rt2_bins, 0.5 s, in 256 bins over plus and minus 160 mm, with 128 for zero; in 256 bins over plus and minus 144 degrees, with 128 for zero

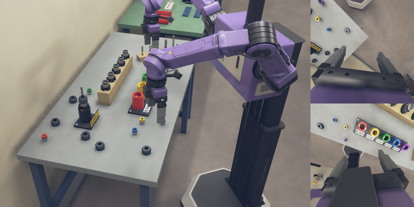R 386 -272 353, 0 1 -100, 0 -100 -1, 94. L 513 157 322, 0 0 -100, 0 100 0, 94. Base. Camera 869 1126 1125, -27 -75 -60, -94 33 1

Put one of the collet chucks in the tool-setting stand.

0 146 30 90 128 128 128 68 128 128 128 128 128 128 0 128 128 128
